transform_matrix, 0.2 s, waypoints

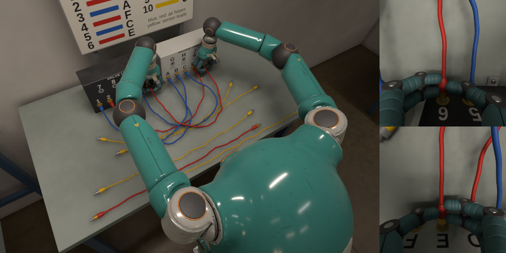R 649 -217 40, 9 1 -100, -3 100 1, 6, tips 0 -13 129, 12 9 131, -12 10 131. L 652 57 42, 4 0 -100, 4 100 0, 6, tips 0 13 130, 12 -9 131, -12 -11 131. Base. Camera -44 322 850, 46 -32 -83, -53 -85 3
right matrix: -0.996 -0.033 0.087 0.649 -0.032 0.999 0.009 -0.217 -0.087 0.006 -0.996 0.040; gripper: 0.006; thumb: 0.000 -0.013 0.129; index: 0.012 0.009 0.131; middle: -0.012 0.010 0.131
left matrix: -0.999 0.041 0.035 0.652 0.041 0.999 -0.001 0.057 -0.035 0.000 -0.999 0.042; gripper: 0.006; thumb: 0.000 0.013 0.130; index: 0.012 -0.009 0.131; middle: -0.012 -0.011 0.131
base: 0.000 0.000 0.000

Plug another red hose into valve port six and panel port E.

right matrix: -0.994 -0.042 0.104 0.660 -0.041 0.999 0.011 -0.218 -0.104 0.007 -0.995 0.038; gripper: 0.000; thumb: 0.000 0.007 0.115; index: 0.012 -0.008 0.120; middle: -0.012 -0.007 0.120
left matrix: -0.998 0.032 0.053 0.662 0.032 0.999 0.000 0.057 -0.052 0.002 -0.999 0.041; gripper: 0.000; thumb: 0.000 -0.007 0.116; index: 0.012 0.008 0.120; middle: -0.012 0.007 0.120
